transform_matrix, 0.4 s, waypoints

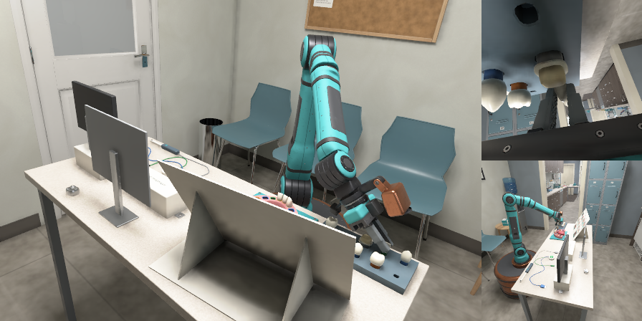R 547 399 46, 14 74 -66, -98 19 0, 15. Base. Camera 1334 379 569, -80 -42 -42, -49 87 7
matrix: -0.123 -0.982 0.141 0.547 -0.645 0.187 0.741 0.399 -0.754 0.001 -0.657 0.046; gripper: 0.015
base: 0.000 0.000 0.000

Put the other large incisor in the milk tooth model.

matrix: -0.123 -0.982 0.141 0.547 -0.645 0.187 0.741 0.398 -0.754 0.001 -0.657 0.082; gripper: 0.000
